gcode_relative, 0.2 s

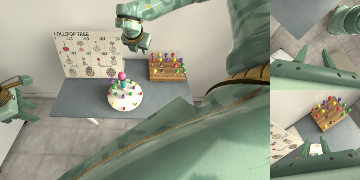R 448 -296 284, 22 -40 -89, -83 -55 4, 32. L 432 219 233, 0 0 -100, -100 -2 0, 48. Base. Head -33 60. Camera 103 -37 638, 42 -28 -86, -55 -83 0

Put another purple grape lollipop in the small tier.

T1 G91 G1 X8.1 Y-53.1 Z-1.5 A0.4 B-0.5 C-4.5 S31.7
